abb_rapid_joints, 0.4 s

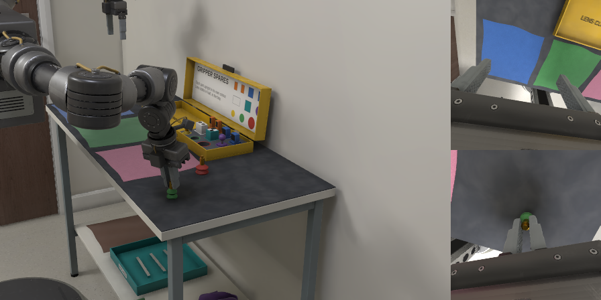R joints 105 88 -111 131 -71 -7 105, 359 -460 847, 22 12 -97, 45 -89 -1, 13. L joints 139 30 -134 91 -75 41 140, 541 329 1093, 0 0 -100, 0 -100 0, 110. Torso joints 661. Base. Camera -215 -1605 1436, 50 78 -36, 85 -53 2
T_ROB_R: MoveAbsJ [104.9,88.1,-111.0,131.4,-70.9,-7.3,105.0], vmax, fine, tool0;
T_ROB_R: g_MoveTo 12.7;
T_ROB_L: MoveAbsJ [138.8,29.8,-134.2,91.0,-74.5,40.5,140.3], vmax, fine, tool0;
T_ROB_L: g_MoveTo 110.0;
Set_torso [660.7];
Set_base [0.0,0.0,0.0];

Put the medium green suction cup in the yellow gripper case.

T_ROB_R: MoveAbsJ [109.8,87.4,-104.6,133.8,-79.3,-0.3,110.0], vmax, fine, tool0;
T_ROB_R: g_MoveTo 9.1;
T_ROB_L: MoveAbsJ [138.7,29.7,-134.2,90.9,-74.5,40.6,140.2], vmax, fine, tool0;
